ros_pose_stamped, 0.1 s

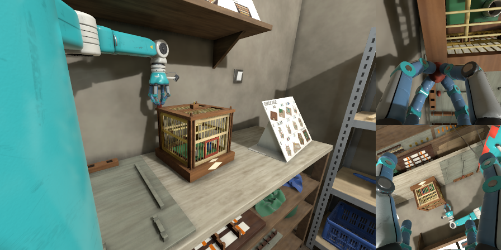R 368 -202 435, -15 62 -77, -39 68 62, 126, tips 0 -73 123, 72 0 123, 0 72 123, -72 0 123. L 407 690 267, -1 1 -100, 70 -72 -1, 14, tips 0 11 121, 14 0 122, 0 -16 122, -14 0 122. Base. Head 55 16. Camera 130 77 354, 55 79 -28, 82 -57 0
right_pose: {position: {x: 0.3684, y: -0.2023, z: 0.4351}, orientation: {x: 0.215, y: -0.916, z: -0.339, w: 0.003}}
right_gripper: {position: 0.1261}
right_thumb: {thumb_x: 0.0000, thumb_y: -0.0726, thumb_z: 0.1232}
right_index: {index_x: 0.0724, index_y: 0.0000, index_z: 0.1233}
right_middle: {middle_x: 0.0000, middle_y: 0.0724, middle_z: 0.1233}
right_ring: {ring_x: -0.0724, ring_y: 0.0000, ring_z: 0.1233}
left_pose: {position: {x: 0.4066, y: 0.6903, z: 0.2673}, orientation: {x: -0.927, y: -0.375, z: 0.002, w: 0.004}}
left_gripper: {position: 0.0142}
left_thumb: {thumb_x: 0.0000, thumb_y: 0.0115, thumb_z: 0.1214}
left_index: {index_x: 0.0136, index_y: 0.0000, index_z: 0.1215}
left_middle: {middle_x: 0.0000, middle_y: -0.0161, middle_z: 0.1221}
left_ring: {ring_x: -0.0139, ring_y: 0.0000, ring_z: 0.1216}
base: {forward: 0.0000, left: 0.0000, turn_left: 0.000}
head: {pan: 0.960, tilt: 0.281}

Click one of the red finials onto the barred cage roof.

right_pose: {position: {x: 0.3681, y: -0.2026, z: 0.4349}, orientation: {x: 0.216, y: -0.916, z: -0.339, w: 0.003}}
right_thumb: {thumb_x: 0.0000, thumb_y: -0.0725, thumb_z: 0.1232}
right_middle: {middle_x: 0.0000, middle_y: 0.0723, middle_z: 0.1233}
left_pose: {position: {x: 0.4065, y: 0.6902, z: 0.2687}, orientation: {x: -0.927, y: -0.375, z: 0.001, w: 0.004}}
left_gripper: {position: 0.0002}
left_thumb: {thumb_x: 0.0000, thumb_y: -0.0045, thumb_z: 0.1114}
left_index: {index_x: -0.0104, index_y: 0.0000, index_z: 0.1055}
left_middle: {middle_x: 0.0000, middle_y: 0.0099, middle_z: 0.1061}
left_ring: {ring_x: 0.0101, ring_y: 0.0000, ring_z: 0.1056}
